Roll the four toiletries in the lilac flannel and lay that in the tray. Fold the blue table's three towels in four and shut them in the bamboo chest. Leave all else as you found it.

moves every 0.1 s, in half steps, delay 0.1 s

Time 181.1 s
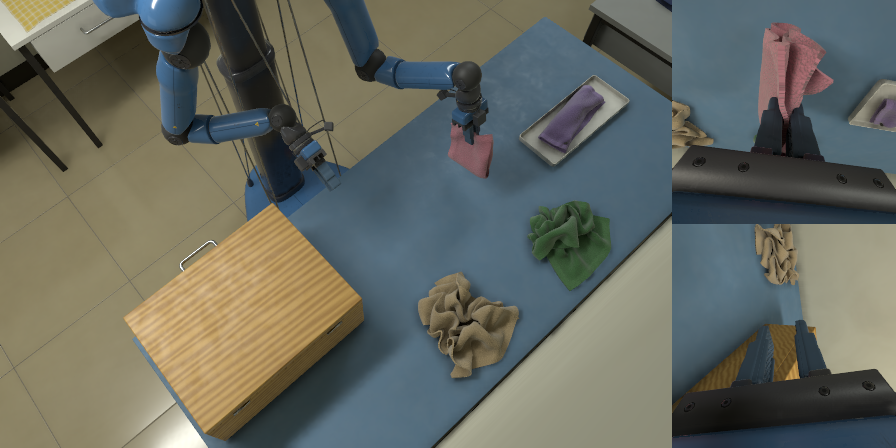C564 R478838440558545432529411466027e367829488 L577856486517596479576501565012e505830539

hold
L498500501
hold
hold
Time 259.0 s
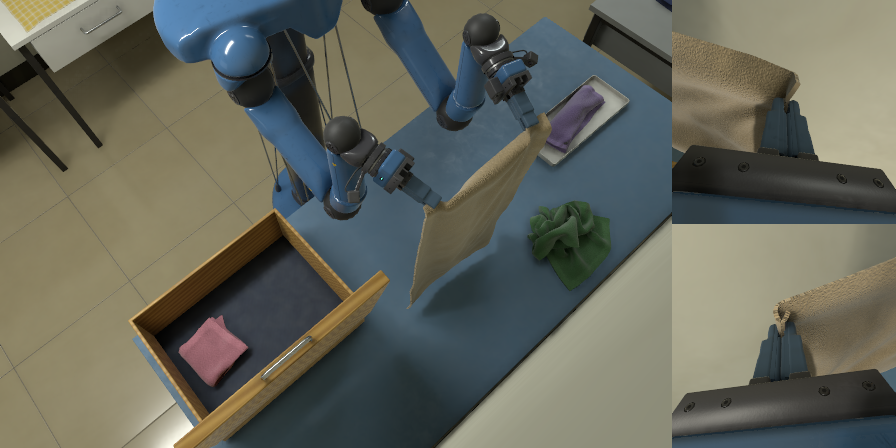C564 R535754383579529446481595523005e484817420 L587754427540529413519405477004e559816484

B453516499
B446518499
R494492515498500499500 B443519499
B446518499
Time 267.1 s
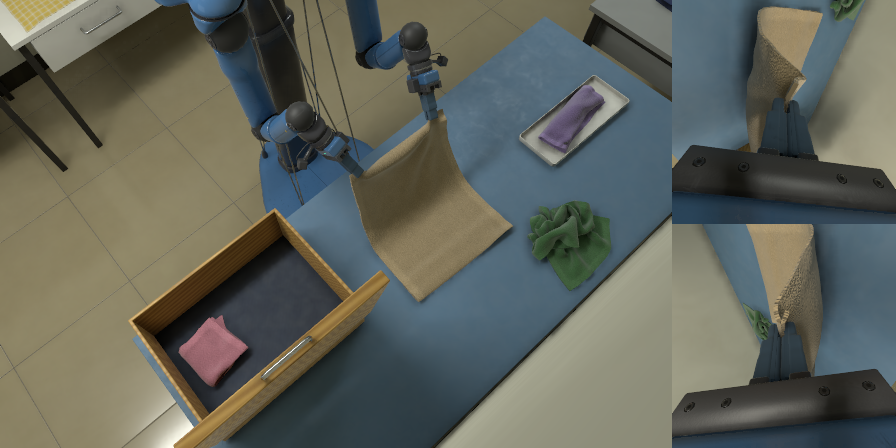C564 R496838450563569465454570555005e424860509 L548838494524569432546430445004e505860576

R532420459485500487500 L533420462485500487500
R529420464485500487500 L530422465485500487500
R525424470487500488500 L527424470485500487500
R522428473487500488500 L524426473487500488500
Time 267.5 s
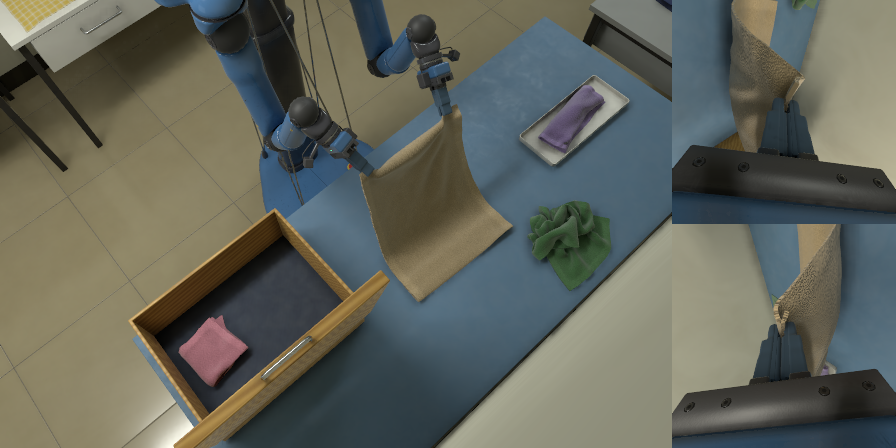C564 R503821441569559458461579546005e434856497 L556821485529559425539421453004e514856564

R521430475487500488500 L521428475487500488500
R521430477488502490500 L519430476487500488500
R518430478488502490500 L518430478488500490500
R518428478487500488500 L518428480488500490500
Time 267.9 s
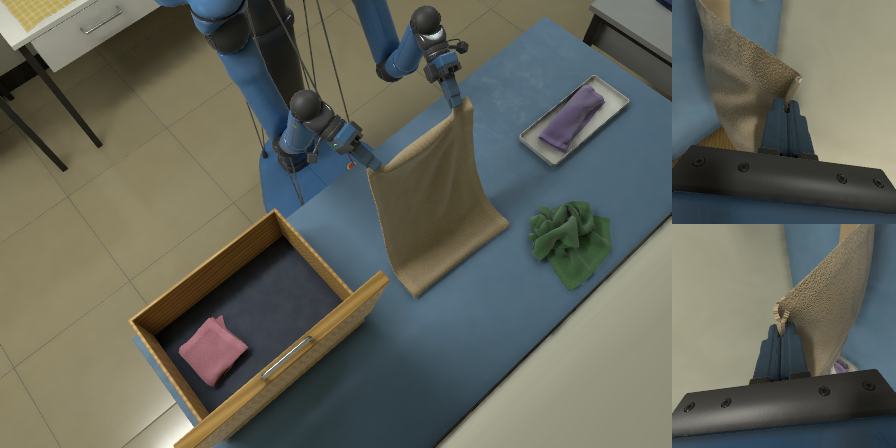C564 R507805436573549452467586539005e442851488 L560805480534549420532414461004e521851554

R516426480487500488500 L518426480487500488500
R516424481487500488500 L516424480487500488500
R516422481486500490500 L516422481486500490500
R516426481488500490500 L515426483486500490500
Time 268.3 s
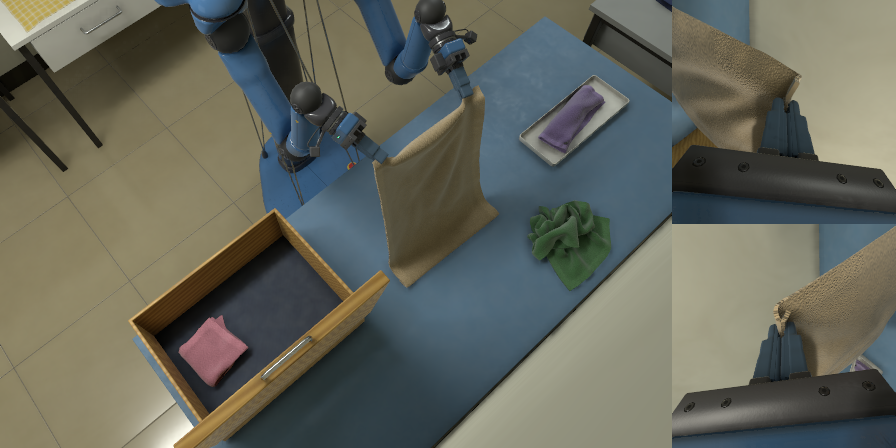C564 R511789431577538448475592530005e449844480 L564789475537539416525408469004e528843546

R509452490 L509454490
R502484499497500497500 L502484499
L499496502499500498500
R498500501
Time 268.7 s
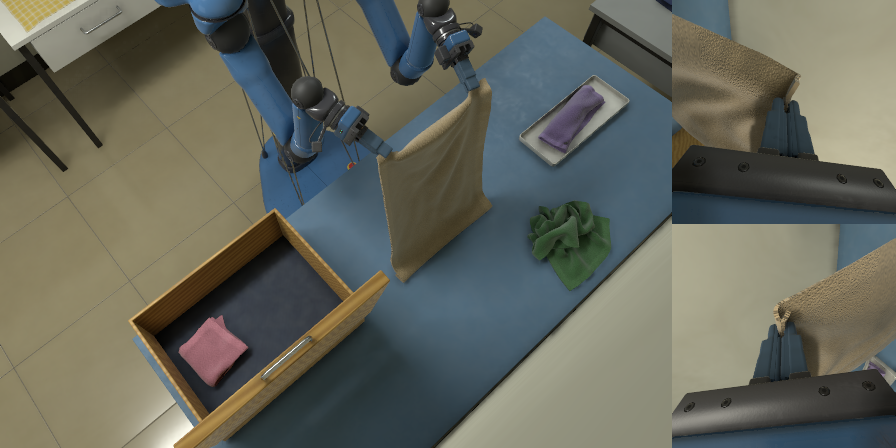C564 R513781429578533447478594526005e454838476 L566781473538534414522406473004e531838541

hold
hold
hold
R500500500 L500500500
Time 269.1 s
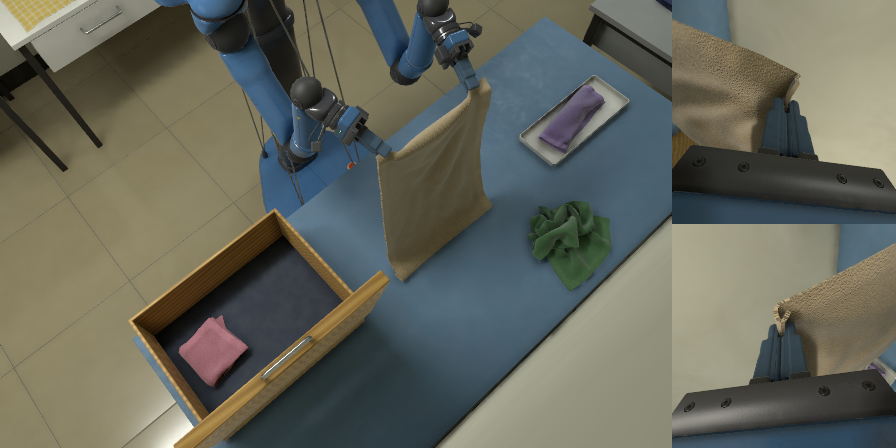C564 R513781429578533447478594526005e453839476 L566781473538533414522406473004e531839541

R500500500 L500500500
hold
hold
hold
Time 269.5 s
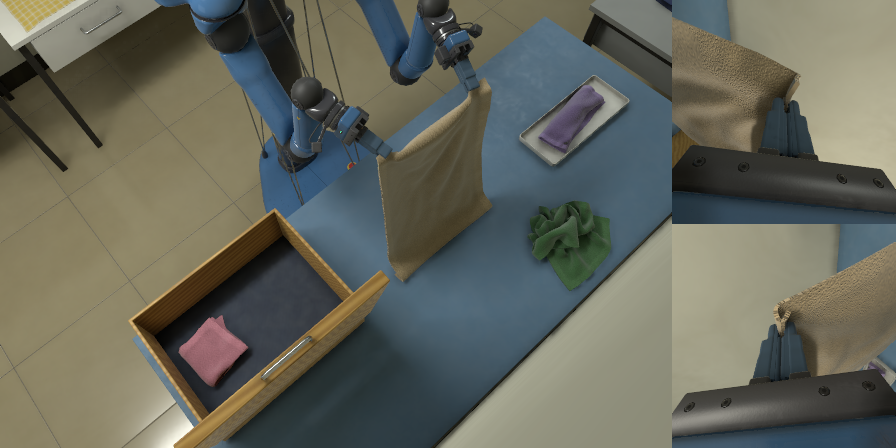C564 R513781429578533447478594526005e453839476 L566781473538533414522406473004e531839541

hold
hold
hold
hold
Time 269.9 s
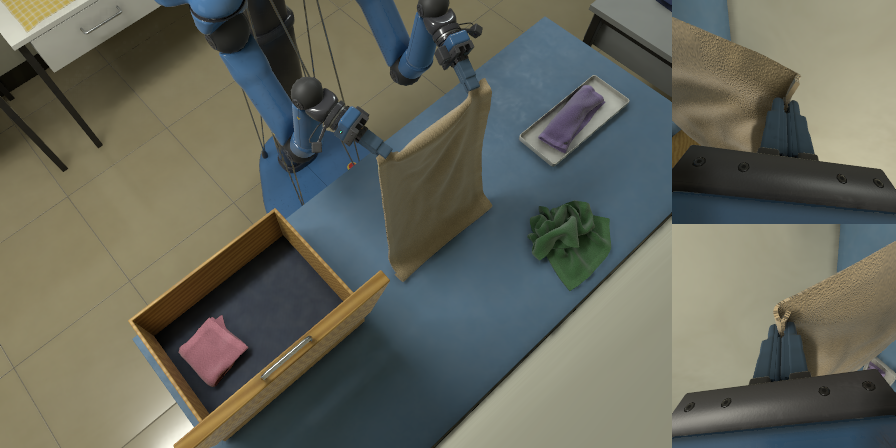C564 R513781429578533447478594526005e453839476 L566781473538533414522406473004e531839541

R507460491497500497500 L507460491497500497500
R515422483493500494500 L515422483493500494500
R518410478493500494500 L518410478491500493500
R521416475493500494500 L521416475491500493500
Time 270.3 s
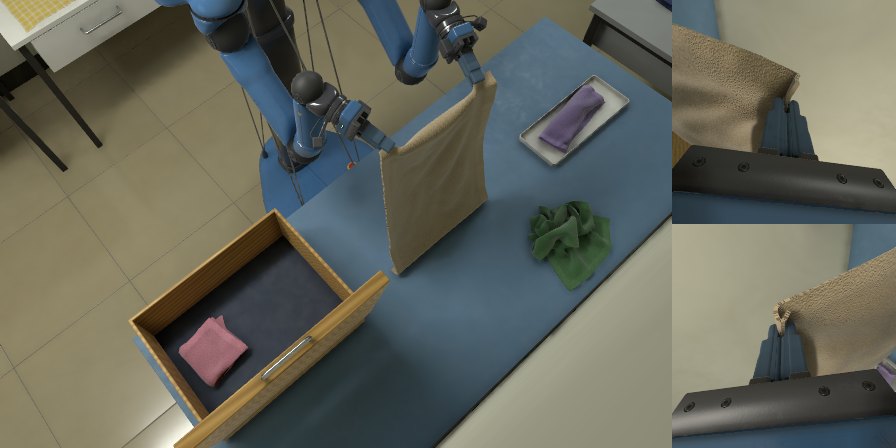C564 R515771427579530446480595524005e457833471 L568770471539530413519405476004e535833536

R523422471493500494500 L524422471
R525430470495500495500 L527430470495500496500
R528440466495500496500 L528440466495500496500
R531450463495500496500 L531450463495498496500
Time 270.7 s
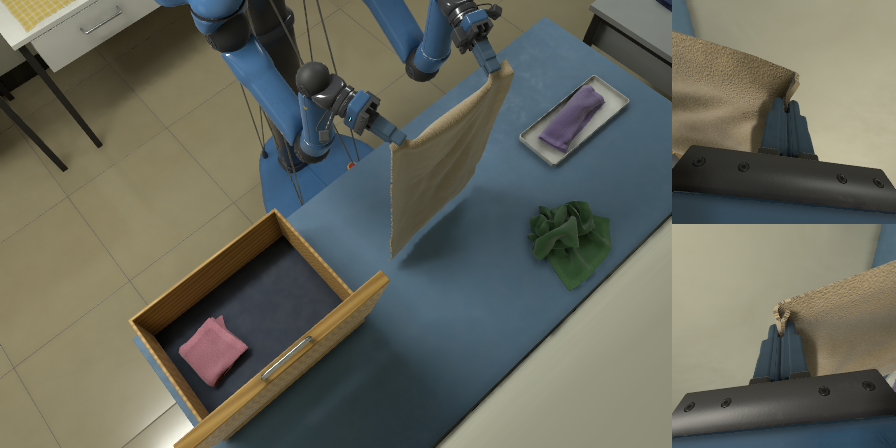C564 R521755420580525445483596520005e464820463 L574755464539525412517404480004e541819528

R534464460 L534464460
R536476458500502500500 L536476460500500500500
R535486458502502501500 L536486460
R534492460502500501500 L536492460502500501500
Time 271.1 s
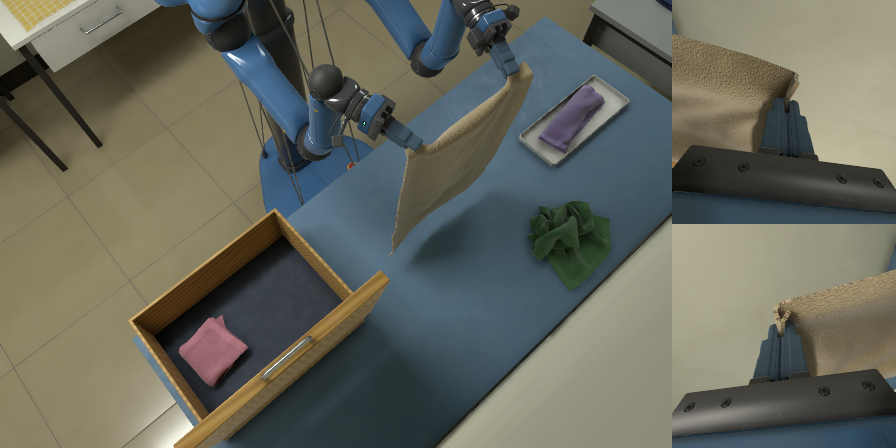C564 R528748411580525445483597520005e467811459 L581747455540525412516403480004e544811524

R533494462502500501500 L533494462
R531496463 L531494463501500502500
R528498466501500502500 L528498466
R525502470 L525502470502500501500
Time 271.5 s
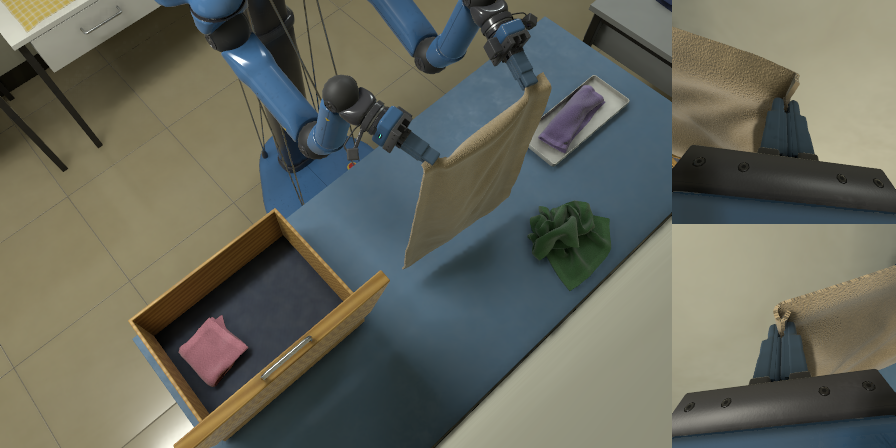C564 R536747402579527445482596522005e468805457 L589747446539527412518404478004e546805523

R522504473502500501500 L522504473
R519506476502500501500 L521506477501500502500
R518504478501500502500 L518506478
R516504480 L518504480
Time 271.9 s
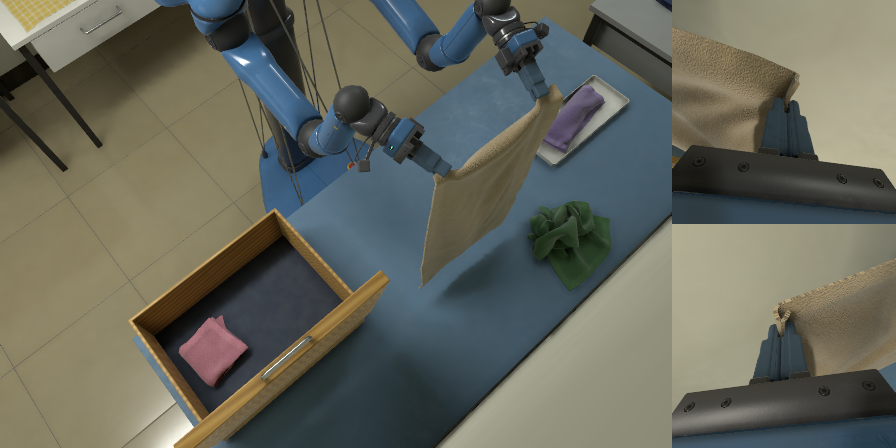C564 R541748395579529446481595523005e469802456 L594748439539529413519405477004e547801522

R513506483 L514506485500500500500
R510504486 L511506489
R508504492 L509504490
R506504493 L506502493
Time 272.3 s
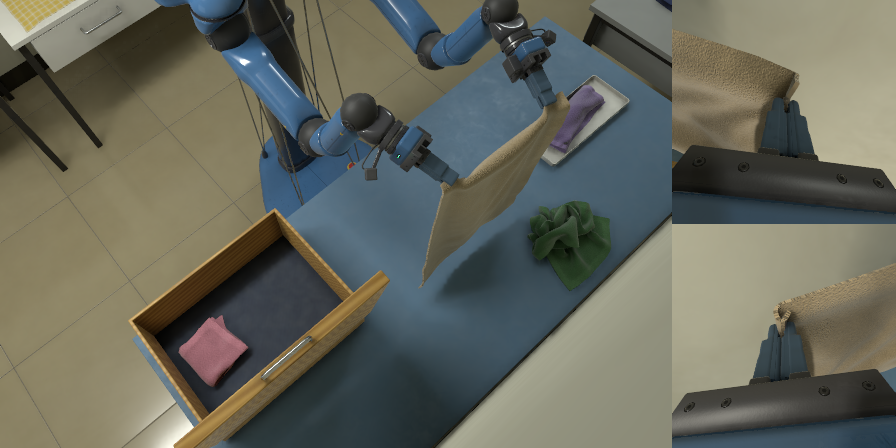C564 R544749392579530446480595523005e470800456 L597750436539530413520405476004e548800521

hold
R500498500
hold
hold
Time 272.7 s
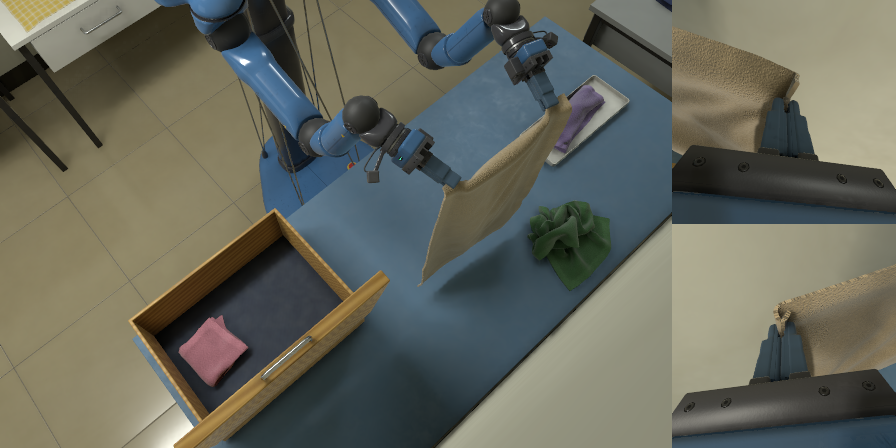C564 R545750391579530446480595523005e470800456 L598750435539530413520405477004e548799521

hold
L500500500
R498498501
hold
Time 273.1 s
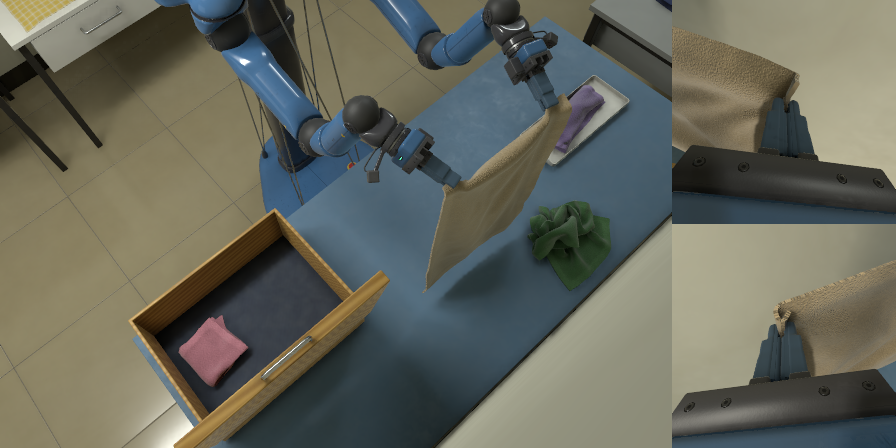C564 R545750391579530446480595523005e470800456 L598750435539530413520405476004e548799521

hold
hold
R499498502
hold
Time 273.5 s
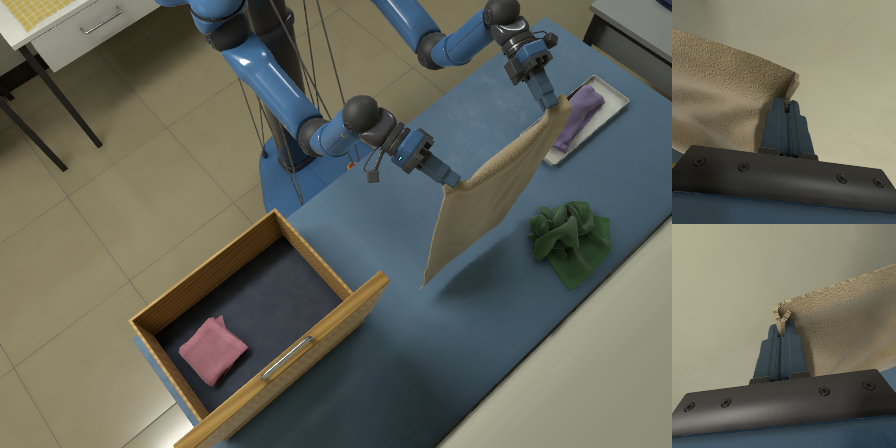C564 R544750391579530446480595523005e470800456 L598750435539530413520405476004e548799521

hold
hold
hold
hold
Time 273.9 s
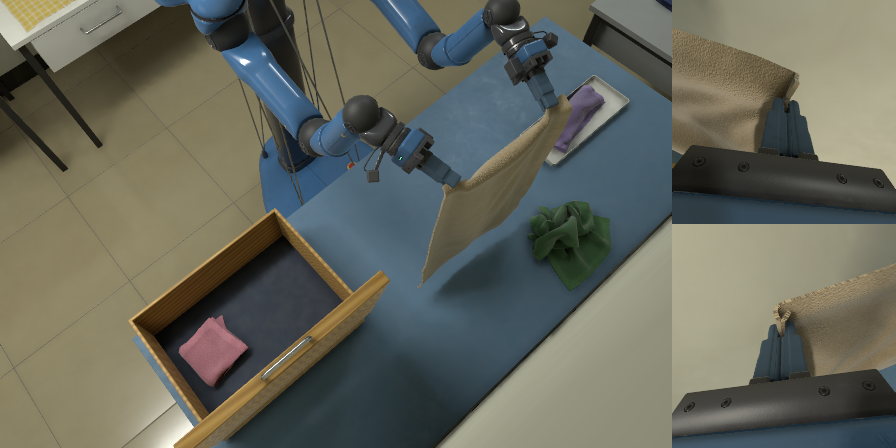C564 R545750391579530446480595523005e470800456 L598750435539530413520405476004e548799521

hold
hold
hold
hold
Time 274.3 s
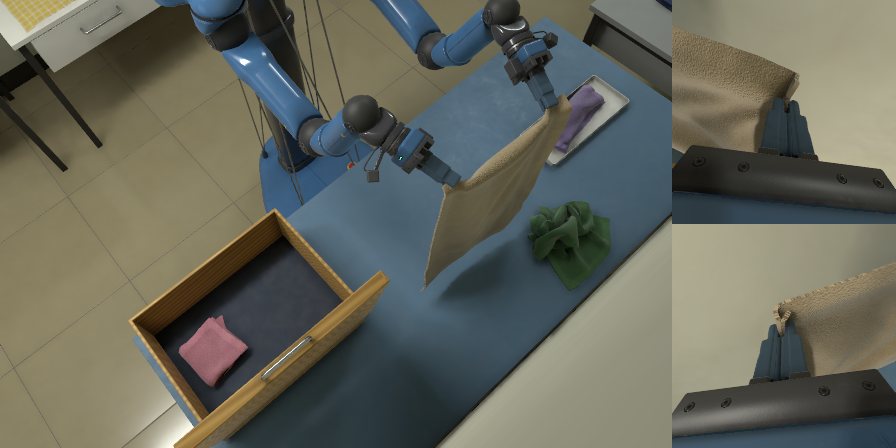C564 R545750391579530446480595523005e470800456 L598750435539530413520405476004e548799521

hold
hold
hold
hold
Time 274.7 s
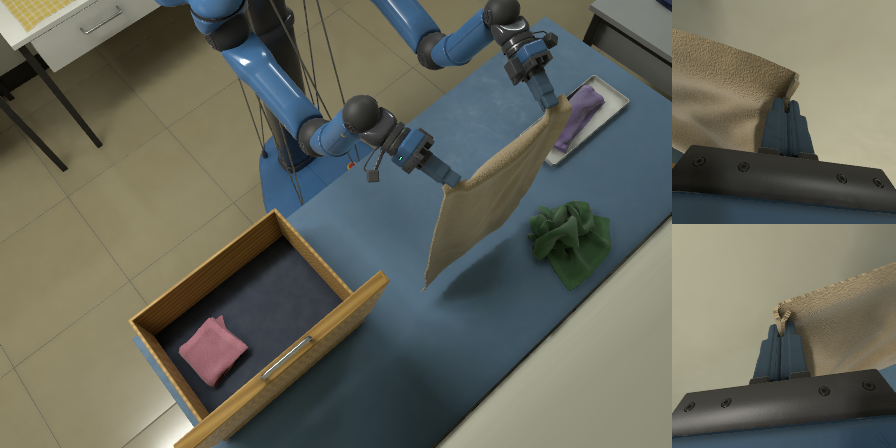C564 R545750391579530446480595523005e470800456 L598750435539530413520405476004e548799521

hold
hold
hold
hold
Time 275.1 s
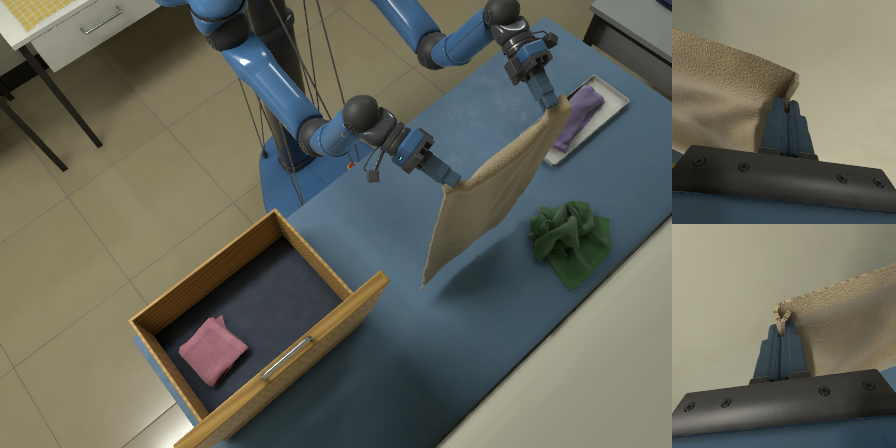C564 R545750391579530446480595523005e470800456 L598750435539530413520405476004e548799521

hold
hold
hold
hold
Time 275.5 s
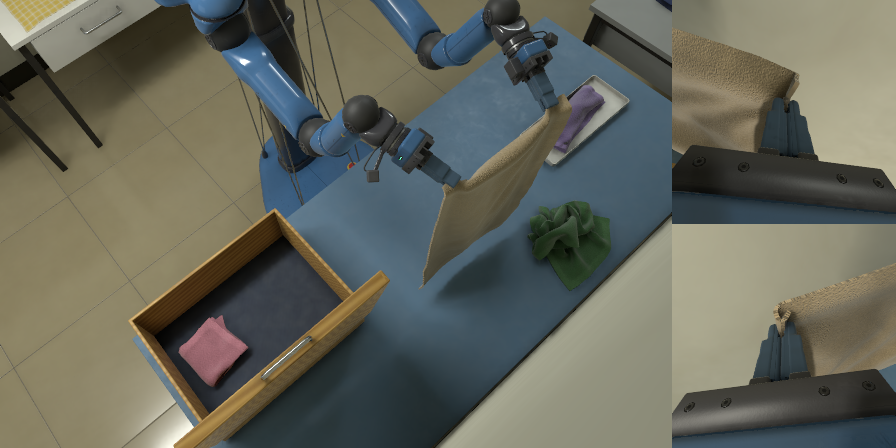C564 R545750391579530446480595523005e470800456 L598750435539530413520405476004e548799521

hold
hold
hold
hold
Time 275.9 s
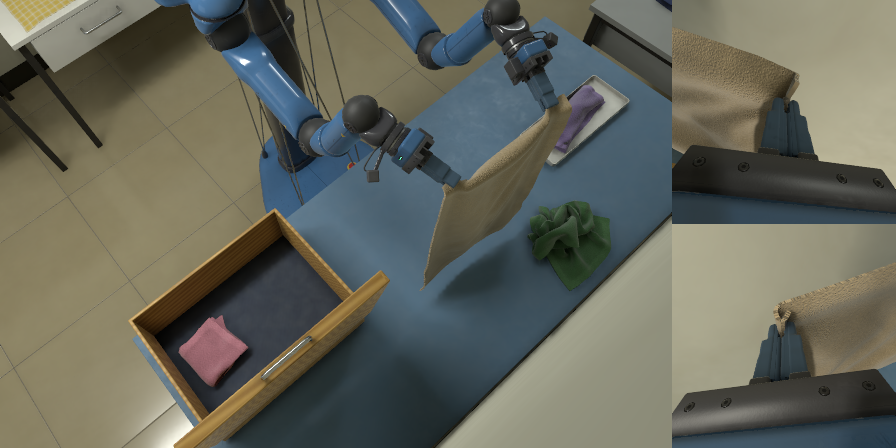C564 R545750391579530446480595523005e470800456 L598750435539530413520405476004e548799521

hold
hold
hold
hold
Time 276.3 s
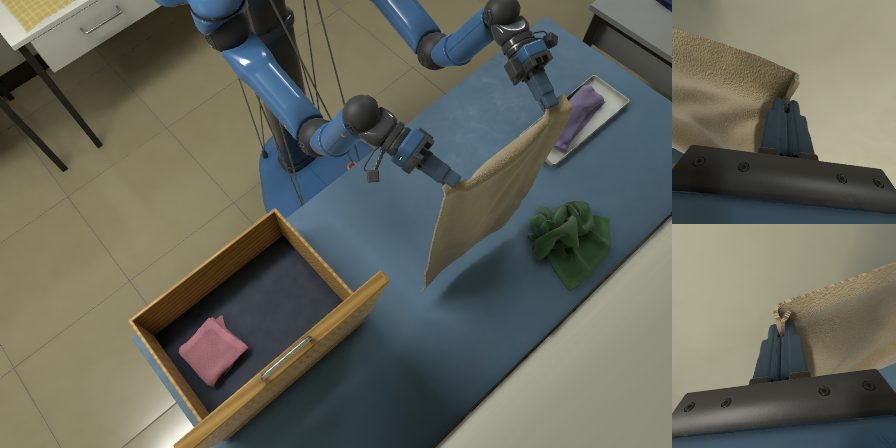C564 R545750391579530446480595523005e470800456 L598750435539530413520405476004e548799521

hold
hold
hold
hold
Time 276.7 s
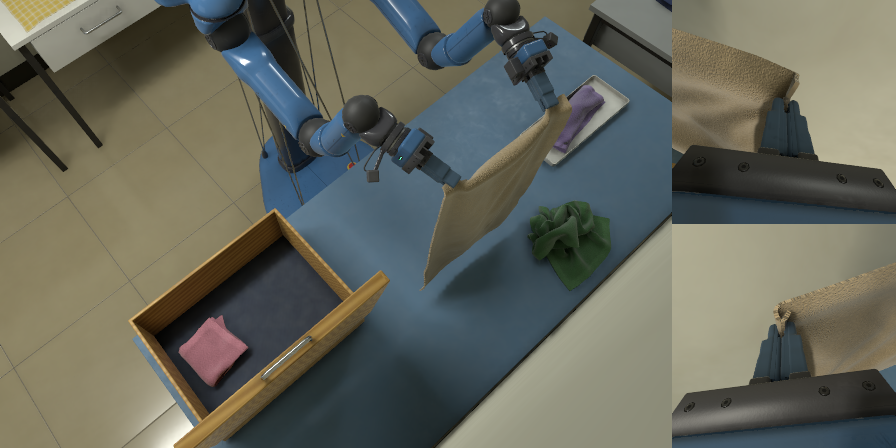C564 R545750391579530446480595523005e470800456 L598750435539530413520405476004e548799521

hold
hold
R500536500503500503500 L500536500503500503500
R500574500507500506500 L500574500507500506500
R491580510507500506500 L491580510507500506500
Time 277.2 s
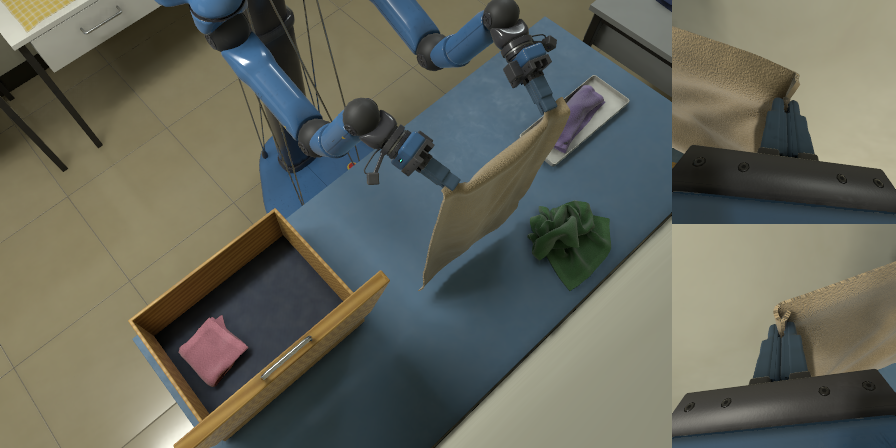C564 R545755391578532447479594525005e469801456 L598756435538532413521406475004e548801522

R479564525507500504500 L479564525507500504500
R461544545 L461544545
R448526562501500502500 L448526562501500502500
R442518569 L442518569
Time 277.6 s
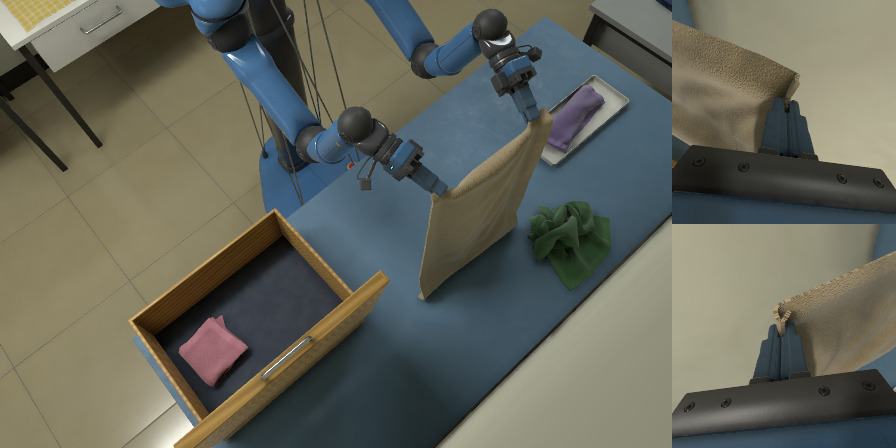C564 R539768398578536448477593529005e466813460 L592769442538536414523407471004e544813526

R442520569 L442520567
R442526569500500500500 L442526567500500500500
R441528571 L439528570
R439528572498500499500 L436528574501500498500
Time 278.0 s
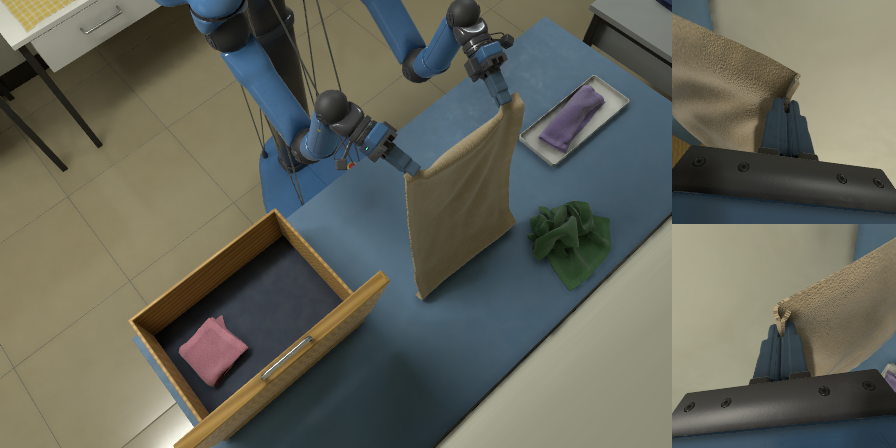C564 R526773413577535447477593528005e461825466 L579774457538535414524407472004e539825531

R442526569 L442526569499500498500
R463516544 L463516544
R487504515 L487504515
hold
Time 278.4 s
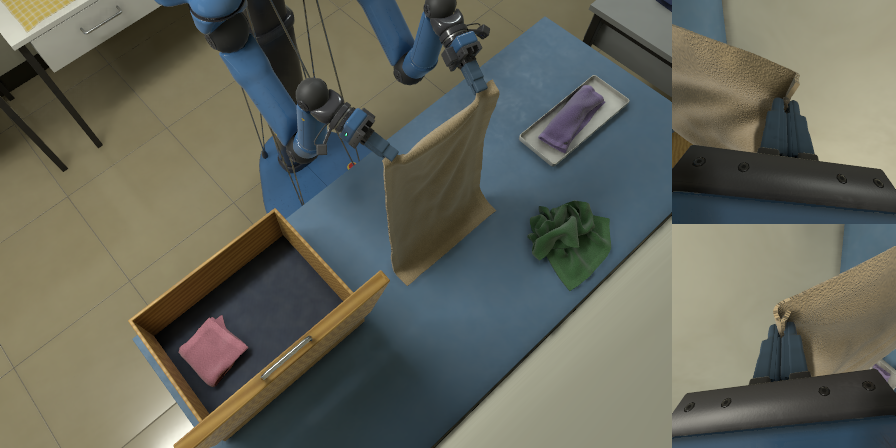C564 R516778425578534447477593527005e456834472 L569778469538534414522406473004e534835538

hold
hold
R499498502
L496496505
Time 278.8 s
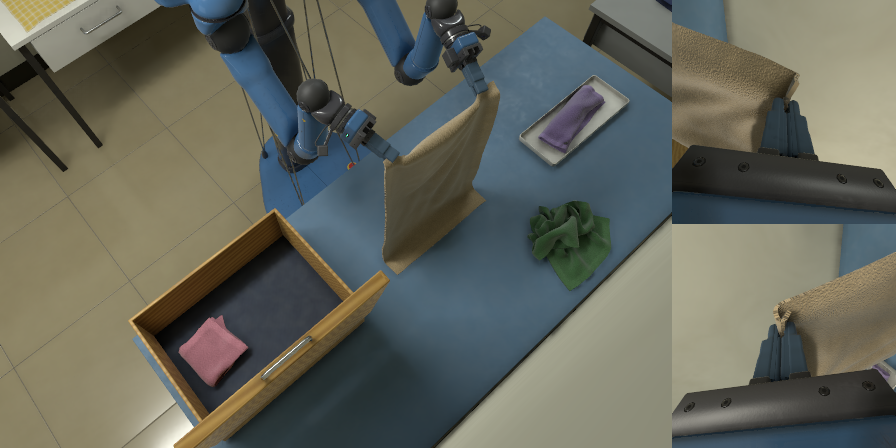C564 R517778424577535447477593528005e456834472 L570778468538534414523407473004e534835538

L496496505
hold
hold
hold
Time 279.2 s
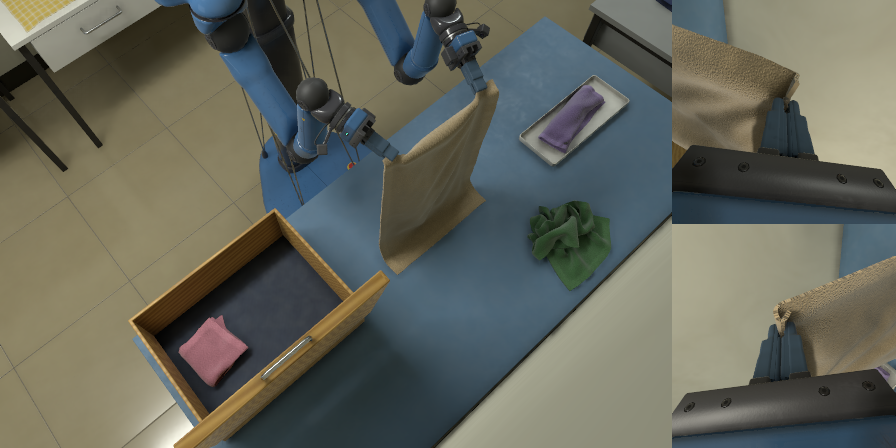C564 R516778425577535447477593527005e456834472 L569778469538534414523406473004e534834538

hold
hold
hold
hold
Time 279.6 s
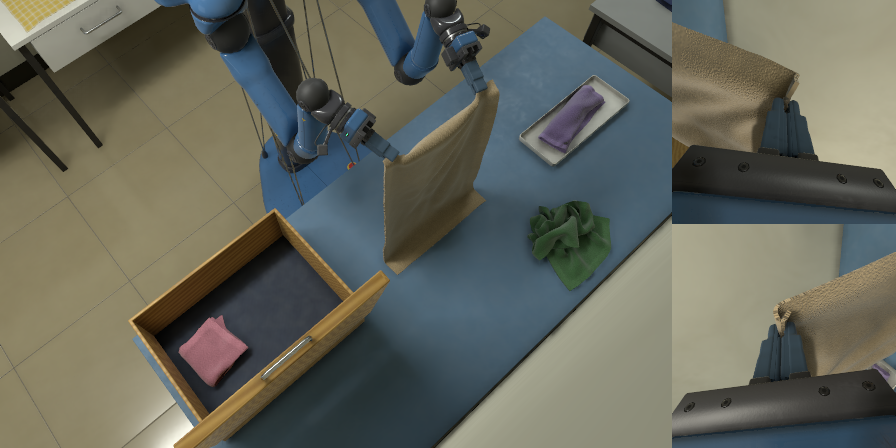C564 R516778425577535447477593527005e456834472 L569778469538534414523407473004e534834537

R487534515505500504500 L487534515505500505500
R475570530510500507500 L476568529510500509500
R469582537510500509500 L470580535510500509500
R467580537510500509500 L467580538512500510500
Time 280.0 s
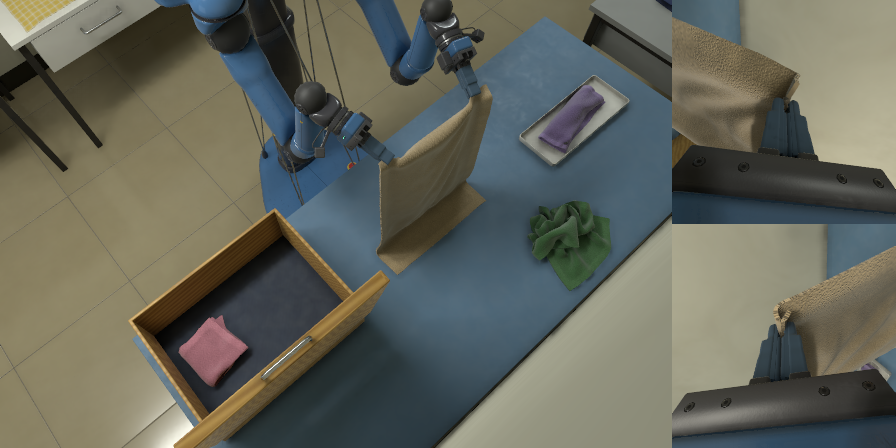C564 R513788429576540449474591532005e453839476 L566788473537540416526409469004e531839541

R467584537512500510500 L467584538514500510500
R469588537513500512500 L469588537513500512500
R469590537515500513500 L470590535515500513500
R471582536513500512500 L472584534513500512500
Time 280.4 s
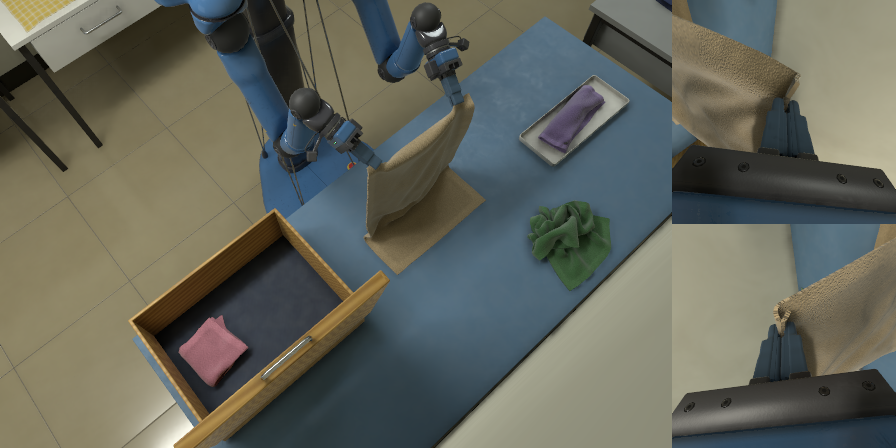C564 R506807437573550453467586540005e443850487 L559807481533550420533414461004e522849553

R482550522508500508500 L482552522509500507500
L493516509
hold
hold
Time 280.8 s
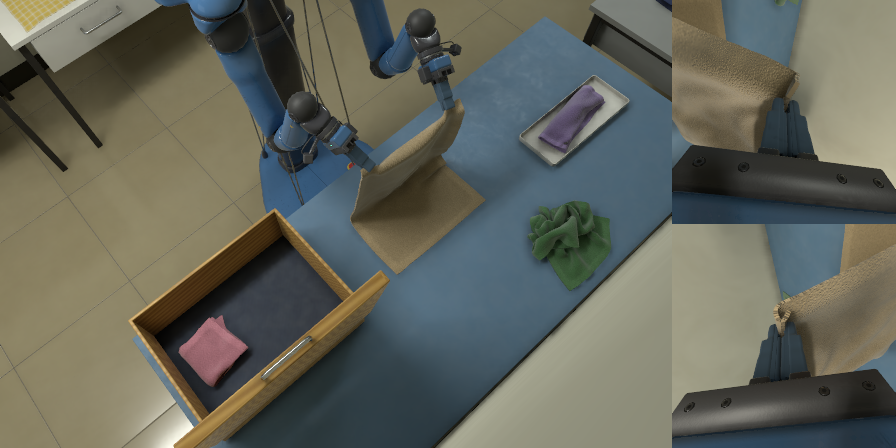C564 R503816441571555455463582544005e437854494 L556816485531555423536418456004e516854561

L501500498
hold
R498500501
L498500499
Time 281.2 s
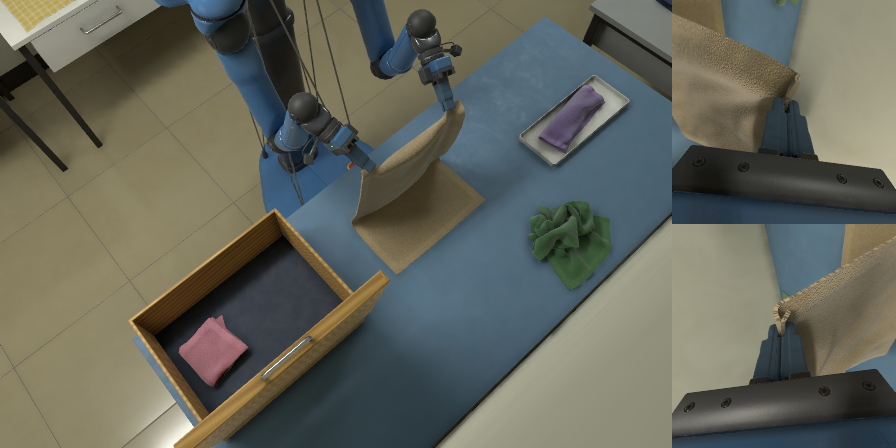C564 R503816441570555456463582544005e437854494 L556816485531555423536418456004e516854560

hold
hold
hold
hold
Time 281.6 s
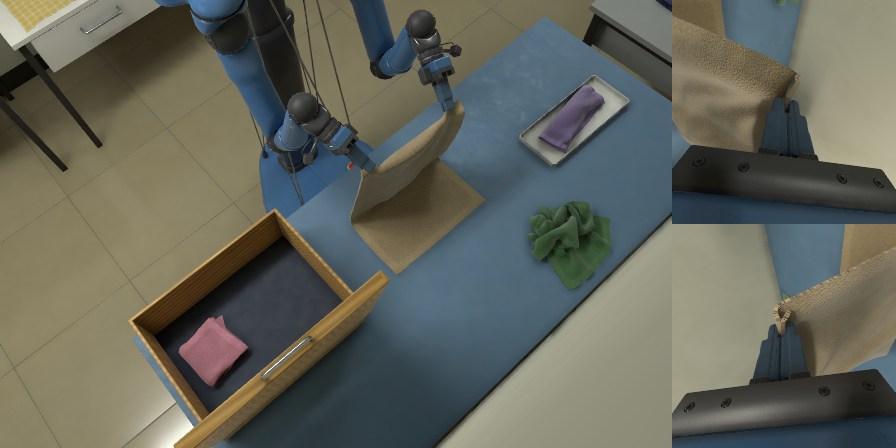C564 R503816441570555456463582544005e437854494 L556816485531555423536418456004e516854561

R499498502 B498500500
B488500500
B473500500
B461500500
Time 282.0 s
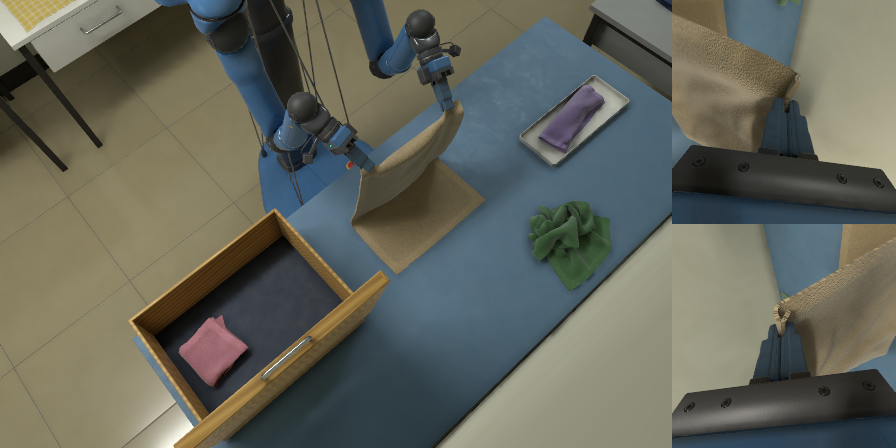C564 R502817442570556456463582544005e436854496 L555817486531556423537418456004e515854562

L490490514500500500500 B458500500
B466500500
B482500500
hold
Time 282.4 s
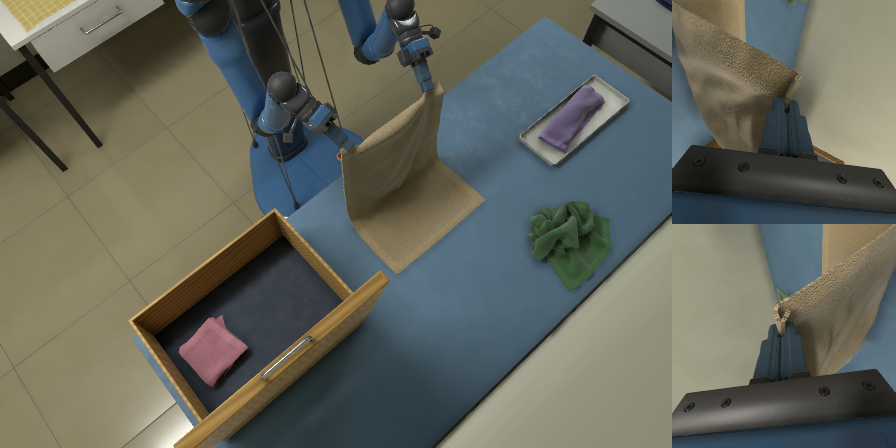C564 R490815457571555455464583543005e425854508 L543815500531555422536418456004e505854574

hold
hold
hold
hold
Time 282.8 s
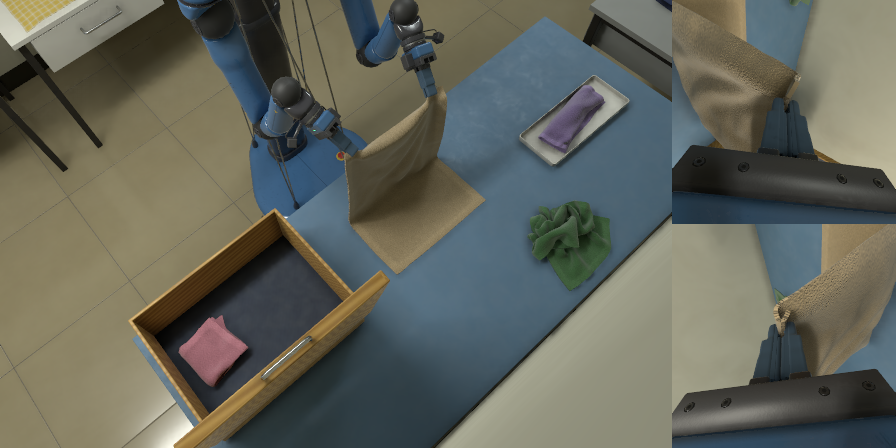C564 R492817454570556456463582544005e425854509 L545817497531556423537419455004e505854575

hold
hold
hold
hold
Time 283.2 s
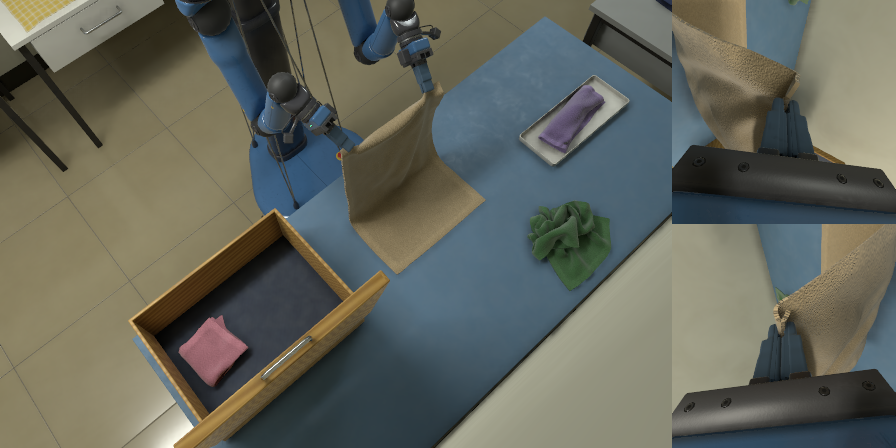C564 R490815456571555455463582544005e425854509 L543815500531555423537418456004e504854575

hold
hold
R488522513505500504500 L490520514505500504500
R484548520509500507500 L484546520508500508500
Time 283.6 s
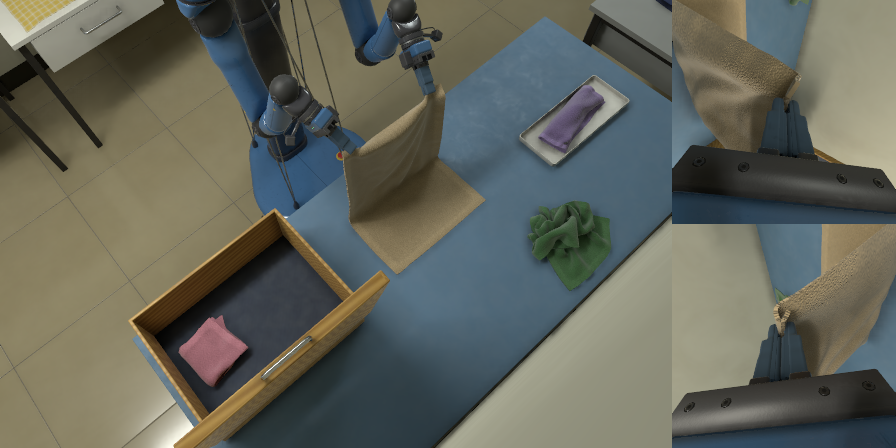C564 R491816456570556456463582544005e425854509 L544816499531556423537419455004e504854575

R484558520510500509500 L483558522510500509500
R484556519512500510500 L483558522512500510500
R482556520512500510500 L482556522510500509500
R479554523510500509500 L481554524510500509500
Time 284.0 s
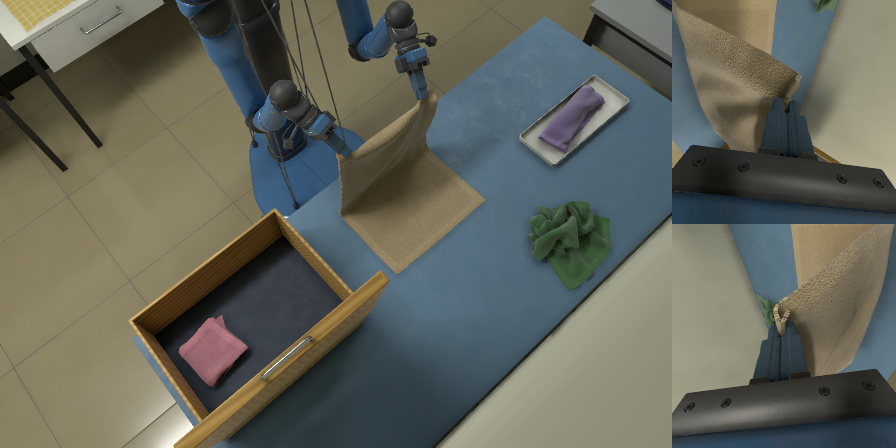C564 R487829460567564461458575551005e419858516 L540829504527564428542425449004e499857582

R479552525508500508500 L479554525510500507500
R479550523508500508500 L479550523509500507500
R487530515 L487530515
R496510505 L496510505
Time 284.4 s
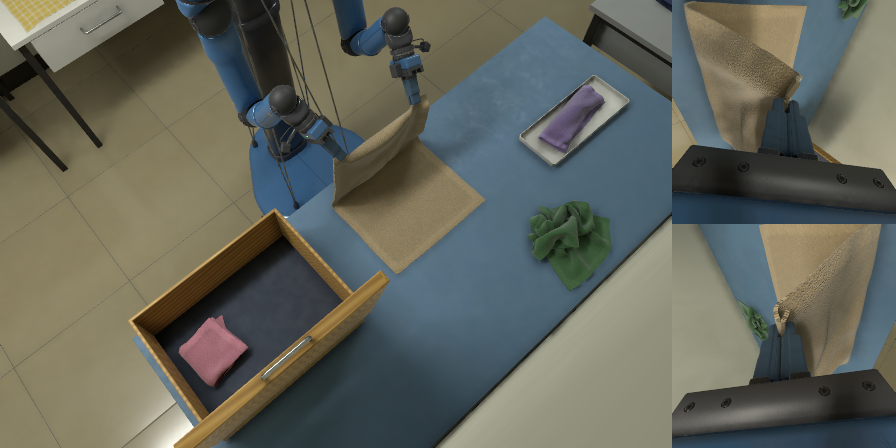C564 R483840465563570465454569555005e412860523 L536840509523569432546430445004e493860591

hold
hold
hold
hold
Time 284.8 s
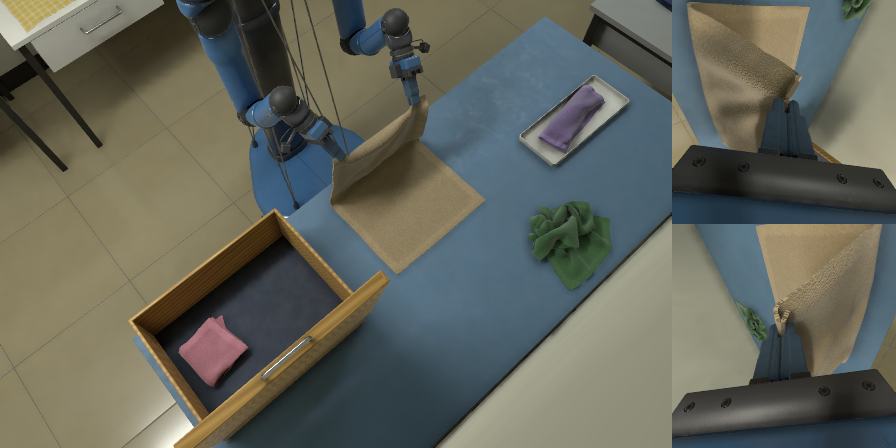C564 R483841465563570465454569555005e411860524 L536841509523569432546430445004e492860592

hold
hold
hold
hold
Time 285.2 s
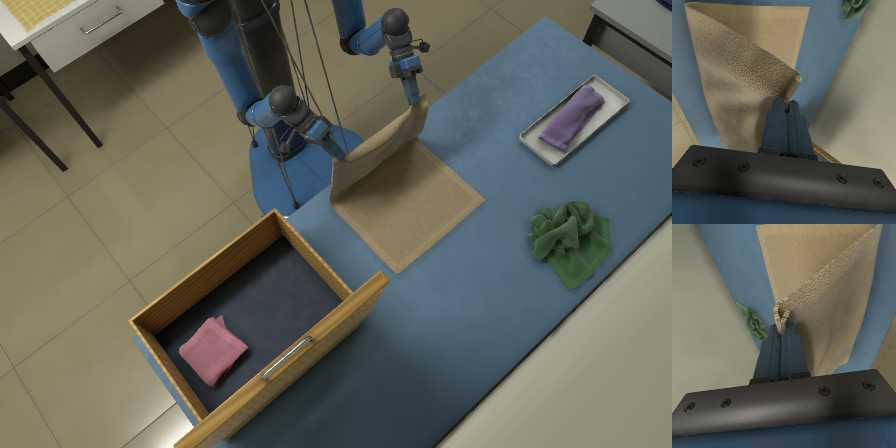C564 R483841465563570465454569555005e411860524 L536841510523569432546430445004e492860592

hold
hold
hold
hold
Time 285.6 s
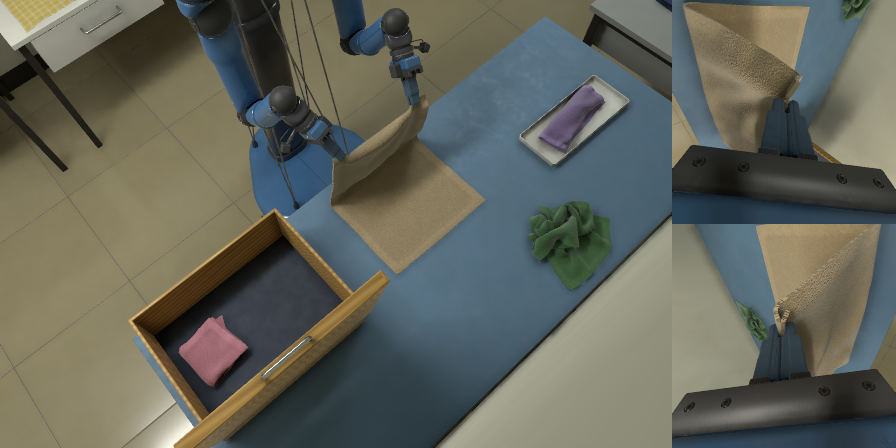C564 R483841465563570465454569555005e411860524 L536841510523569432546430445004e492860592

hold
hold
hold
hold
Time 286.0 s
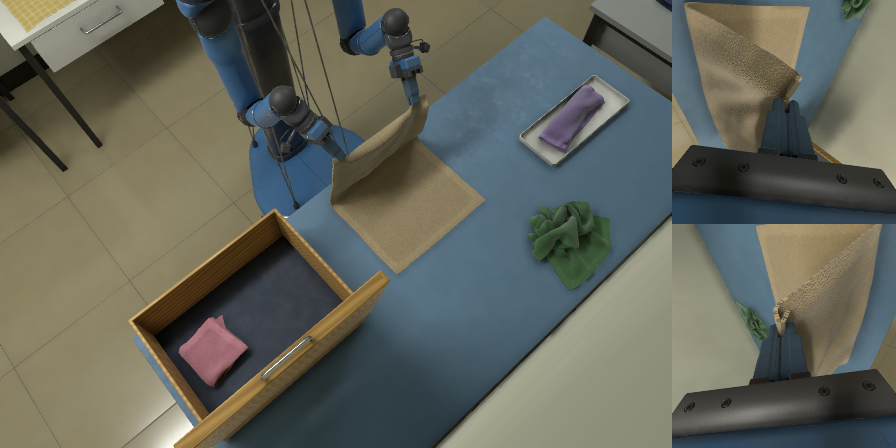C564 R483841465563570465454569555005e411860524 L536841509523569432546430445004e492860592

hold
R520506474505500504500 L523504477507500506500
R539512449510500509500 L544512452512500510500
R549516437513500512500 L553518442513500512500
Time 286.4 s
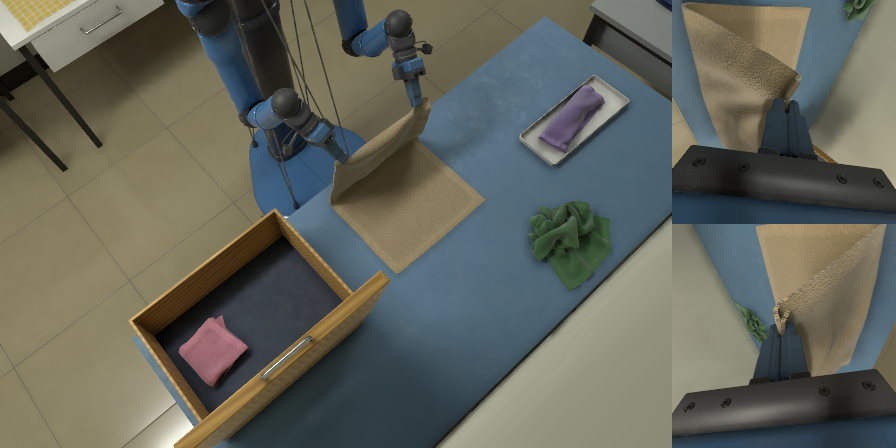C564 R485841462561571467453567557005e413860522 L539841506522572434548433443004e494860589

R548520439514500510500 L553520444511500511500
R542522445512500510500 L547522449510500509500
R538524452508500508500 L542524453510500507500
R535528456508500508500 L539528457510500507500
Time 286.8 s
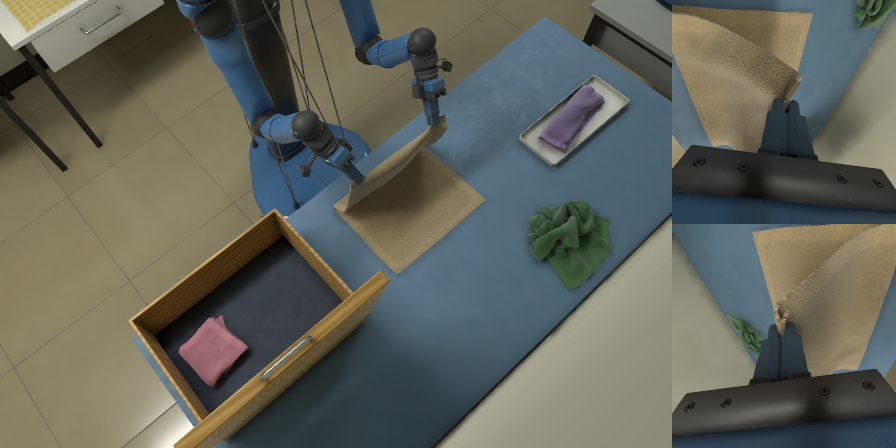C564 R496846448555579474447557563005e424855509 L550846494515579441552442437004e504855577

R536532454509500507500 L538530459509500507500
R538536452509502507500 L539536457509500507500
R536538454508502508500 L539540457508498508500
R535542458508500508500 L538542461509498507500
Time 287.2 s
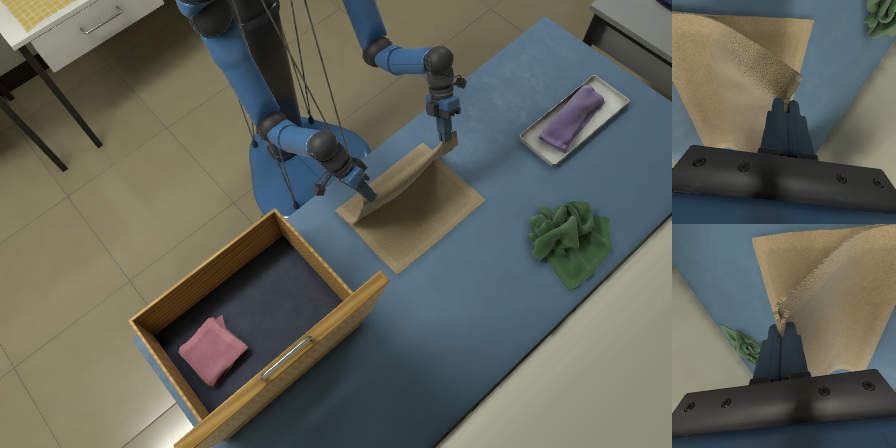C564 R504854438551584479445550567005e430850502 L558854484511584446555450433004e511850569

R532546461507500506500 L535544464507500504500
R529548462505500504500 L533548463505500504500
R529550462505500504500 L532550465505500505500
R529554464505500505500 L532554465505500505500
